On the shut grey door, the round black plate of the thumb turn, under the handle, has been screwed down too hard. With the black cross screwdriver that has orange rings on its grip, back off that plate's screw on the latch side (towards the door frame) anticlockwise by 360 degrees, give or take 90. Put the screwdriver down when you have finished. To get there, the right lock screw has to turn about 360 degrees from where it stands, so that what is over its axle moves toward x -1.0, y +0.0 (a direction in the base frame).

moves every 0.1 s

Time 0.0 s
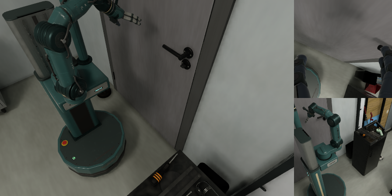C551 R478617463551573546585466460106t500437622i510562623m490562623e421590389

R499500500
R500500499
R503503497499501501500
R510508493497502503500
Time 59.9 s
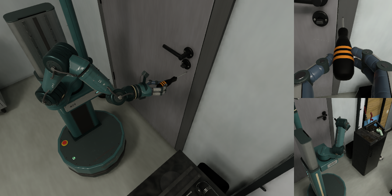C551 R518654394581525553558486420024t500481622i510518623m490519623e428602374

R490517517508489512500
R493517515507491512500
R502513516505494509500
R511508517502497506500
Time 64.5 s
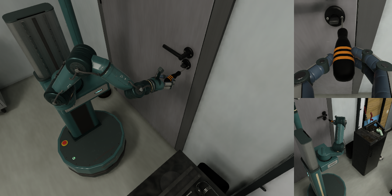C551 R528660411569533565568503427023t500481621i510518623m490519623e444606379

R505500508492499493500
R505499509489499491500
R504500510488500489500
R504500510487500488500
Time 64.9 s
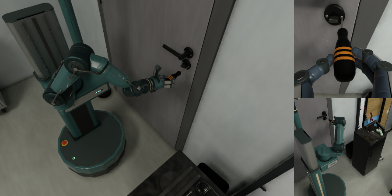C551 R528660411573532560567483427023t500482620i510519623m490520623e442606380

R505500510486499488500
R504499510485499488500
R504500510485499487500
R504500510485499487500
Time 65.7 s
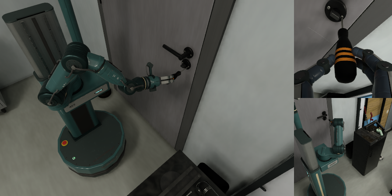C551 R528661412583527548553438443022t500483620i510519623m490521623e439607383

R504501510484499486500
R504499510485499488500
R505500509488499490500
R505500509492499493500
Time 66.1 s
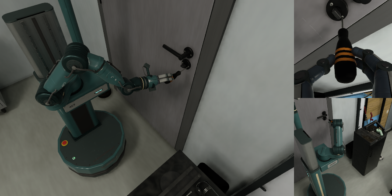C551 R528661412588520543539418458022t500483620i510519623m490521623e438609384

hold
hold
R505500508
hold
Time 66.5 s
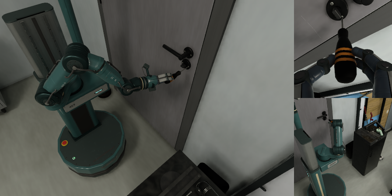C551 R528661412589519542537416460022t500483620i510519623m490521623e438609385

R505500507496498497500
R504501507492498493500
R503500507488499490500
R503501507486499488500
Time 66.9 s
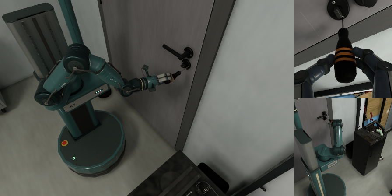C551 R528661412590516541531410468022t500483620i510519623m490521623e438610385

R502500507484499487500
R503501506484499486500
R503501506484499487500
R502501506484500487500
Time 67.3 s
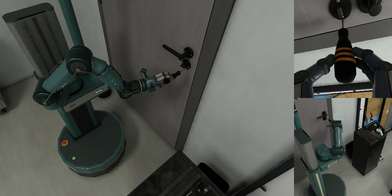C551 R528661412592508539514402485022t500483620i510519623m490521623e439613386

R502501506484500487500
R503501505484499487500
R503501505484499487500
R503501505484500487500
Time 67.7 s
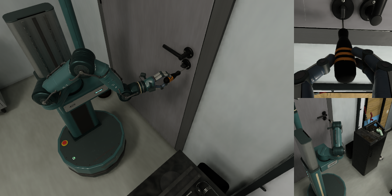C551 R527662412592497539493401510022t500483620i510519623m490521623e441617387

R503501505484500487500
R504501504485499487500
R504502504485499487500
R503501504484500487500
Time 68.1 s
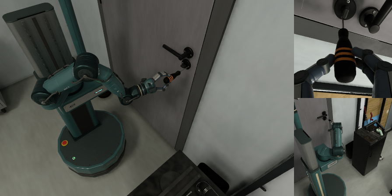C551 R528662412590488541474409531022t500483620i510519623m490521623e444622386

R503501505484500487500
R503501505485500487500
R503501504485500487500
R504500504484500487500
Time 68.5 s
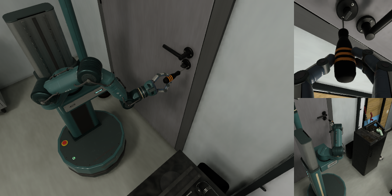C551 R527663412588480543459422547022t500483620i510519623m490520623e446627385

R504500504484500487500
R503502504485500487500
R504501503485499487500
R504499503484499488500
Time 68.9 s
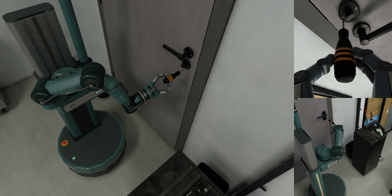C551 R528663412582472550444447564022t500483620i510519623m490520623e449631383

R504499504484500488500
R504500505485500487500
R504500505485500487500
R504500504484500487500
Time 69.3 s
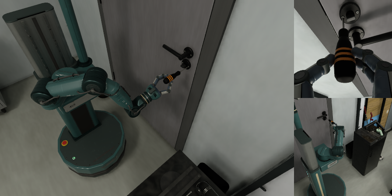C551 R528663412577468556436474572022t500483620i510519623m490520623e450635381

R504499504484500487500
R505500505485500487500
R505499505485500487500
R504500506485501487500
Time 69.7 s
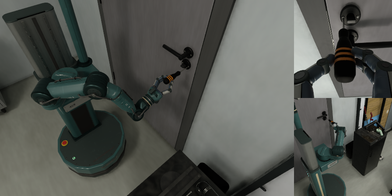C551 R528663411570467563434503575022t500483620i510519623m490520623e452638378

R504499506485501487500
R505498505484500487500
R505498505484500487500
R505499505485500487500
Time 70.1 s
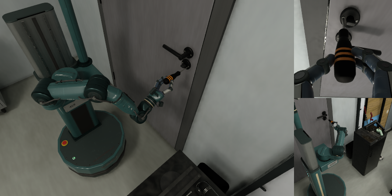C551 R529663411564468570437532571022t500483620i510519623m490520623e452640375

R505499506485500487500
R505499506485500487500
R504499507485501487500
R504498507485501487500
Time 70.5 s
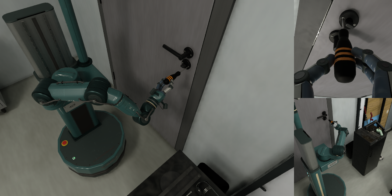C551 R529663411558472576446558562022t500483620i510519623m490520623e453642373

R505498506485500487500
R505498506485500487500
R505497507484500487500
R505496507484500487500
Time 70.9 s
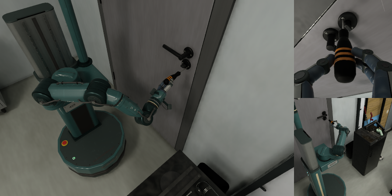C551 R529663410553479582460579547022t500483620i510519623m490520623e453641372

R505498507485500487500
R505498508485500487500
R504497508485500487500
R504498508485500486500
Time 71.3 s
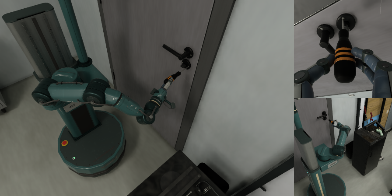C551 R530662410550487586476593528022t500483620i510519623m490520623e452640371

R504499509485500486500
R504498509485500487500
R504497509485500487500
R504497509485500487500
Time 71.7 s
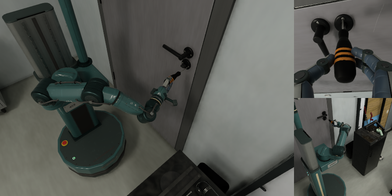C551 R529662410549496587496600507022t500483620i510519623m490520623e451639371

R504498509485500487500
R505497508485499487500
R505498508485499487500
R504498508485499487500
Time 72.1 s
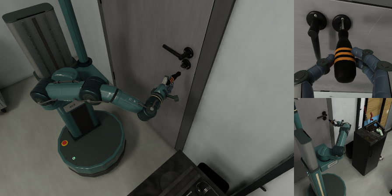C551 R530662410549506587515598485022t500483620i510519623m490521623e450637371

R503499510485500486500
R503499510485500486500
R504498509485499487500
R504498509485499487500
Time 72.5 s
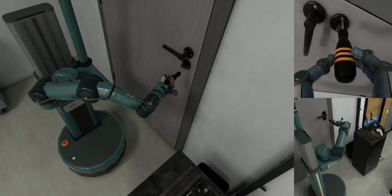C551 R530661410551513585532589467022t500483620i510519623m490521623e447635372

R503498510485500487500
R503498510485500487500
R503499510485500487500
R503498509484499487500
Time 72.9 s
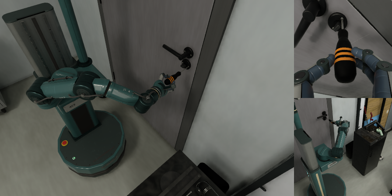C551 R530661410554521581547572449022t500483620i510519623m490521623e444633374

R503498509484499487500
R503499510485500487500
R503499509485499487500
R503499509485499487500
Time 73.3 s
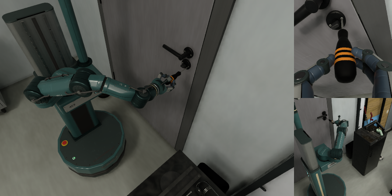C551 R529660410560529575561545435022t500483620i510519623m490521623e440631376

R502500510485500487500
R502500509485499487500
R503499509487499489500
R503501509490500491500
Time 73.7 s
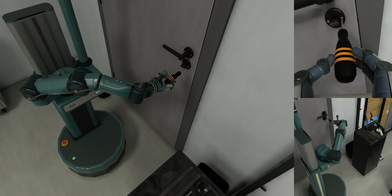C551 R529660411565532569567519428022t500483620i510519623m490521623e436635380

R503500508493499494500
hold
hold
hold
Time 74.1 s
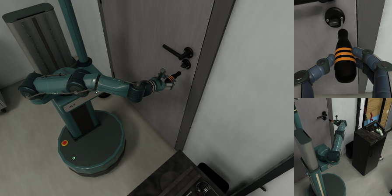C551 R529660411567533567568511427022t500483620i510519623m490521623e435638381

hold
R492501499502500502500e493504501
R482501489506500505500e486501497
R480501481515501513500e491496488
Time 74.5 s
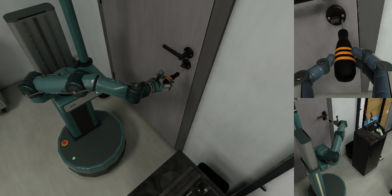C551 R527661410566533568567515427023t500483620i510518623m490521623e432638381

R484499480524502522500e500495482
R488500481528502525500
R491500482529502525500
R492501482529501525500
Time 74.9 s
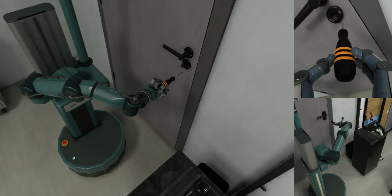C551 R520661400557526578550564442023t500483620i510518623m490521623e433637372

R492500481528501525500
R492500480528502525500
R492502479529502524500
R492502478529502524500
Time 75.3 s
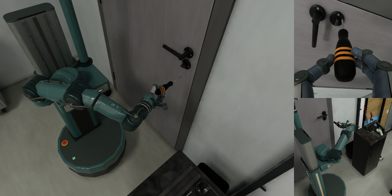C551 R518661393552515584521593471023t500483620i510518623m490521623e436639364

R492501477529502524500
R492502476530502524500
R493503474530502523500
R494501473529502523500
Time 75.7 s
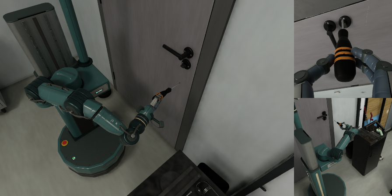C551 R515662382553496585484598514023t500483620i510518623m490521623e438642357

R493502473530502523500
R493501473530502523500e498509487
R494501472530502523500
R495501471530502523500
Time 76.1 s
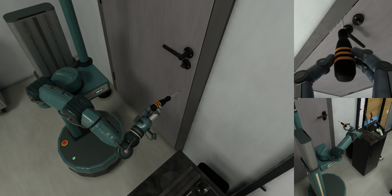C551 R513662368561479576450565558023t500483620i510518623m490520623e437644351

R495502472531502522500
R495502472531502522500
R495501471531502522500
R496500472531502522500
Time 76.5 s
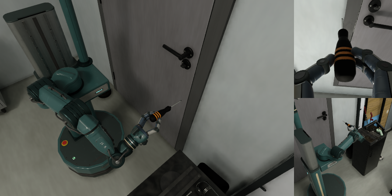C551 R512663355572470562438512578023t500483620i510518623m490520623e435644347

R497501472531502521500
R497501471531501521500
R497501472531501521500
R497500474531502521500
